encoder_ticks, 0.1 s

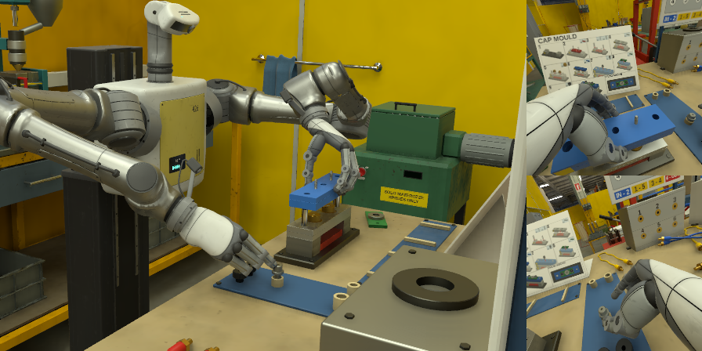R joints 115 116 -134 118 -116 10 -82, 534 -419 64, 45 65 -62, 82 -57 0, 20, tips 14 25 134, 17 76 136, 7 47 80, -11 43 71. L joints 82 27 -48 103 -125 84 -91, 552 -153 140, -4 -46 -89, -100 8 0, 52, tips 13 -16 134, 25 -84 135, 6 -85 135, -11 -85 131. Torso joints 568. Base. Camera 963 -1408 484, -39 89 -24, 91 41 3
3355,3369,528,3392,724,2161,1112,20,14,25,134,17,76,136,7,47,80,-11,43,71,2980,2357,1500,3220,630,3008,1013,52,13,-16,134,25,-84,135,6,-85,135,-11,-85,131,568,0,0,2048

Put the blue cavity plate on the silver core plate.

3355,3370,528,3392,723,2162,1112,20,14,25,134,16,76,136,7,47,80,-11,44,70,2978,2359,1502,3225,632,3006,1013,38,14,-47,127,23,-68,132,6,-77,134,-11,-80,131,568,0,0,2048
